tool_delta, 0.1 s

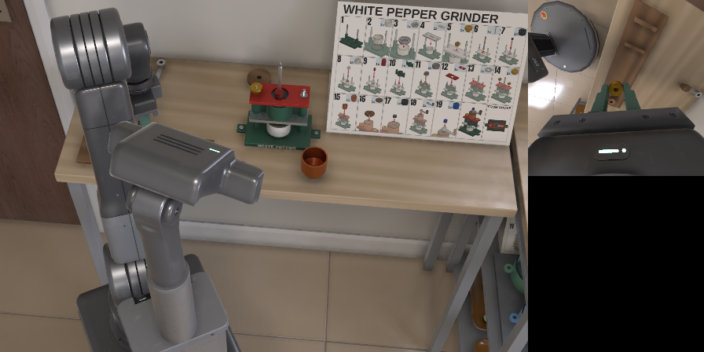R -243 1235 1052, 0 100 1, -37 -1 93, 26. Base. Camera 1372, 1 80 59, 100 -1 0

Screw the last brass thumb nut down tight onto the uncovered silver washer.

R463479472500499484474
